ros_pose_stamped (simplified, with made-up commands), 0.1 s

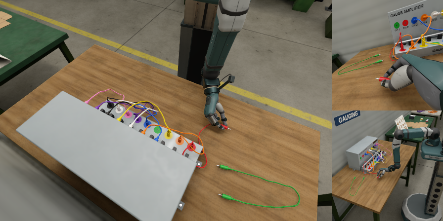R 553 244 855, 35 75 -56, 91 -42 1, 1, tips 14 35 124, 16 58 126, 6 44 66. Camera 929 135 1447, -51 -20 -83, -35 94 -1
pose: {position: {x: 0.5533, y: 0.2440, z: 0.8553}, orientation: {x: -0.744, y: -0.476, z: -0.397, w: 0.249}}
gripper: {position: 0.0006}
thumb: {thumb_x: 0.0139, thumb_y: 0.0354, thumb_z: 0.1242}
index: {index_x: 0.0158, index_y: 0.0579, index_z: 0.1257}
middle: {middle_x: 0.0064, middle_y: 0.0440, middle_z: 0.0663}

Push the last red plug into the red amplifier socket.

pose: {position: {x: 0.5633, y: 0.2465, z: 0.8842}, orientation: {x: -0.747, y: -0.470, z: -0.397, w: 0.252}}
gripper: {position: 0.0000}
thumb: {thumb_x: 0.0159, thumb_y: 0.0424, thumb_z: 0.1222}
index: {index_x: 0.0168, index_y: 0.0528, index_z: 0.1236}
middle: {middle_x: 0.0064, middle_y: 0.0450, middle_z: 0.0643}
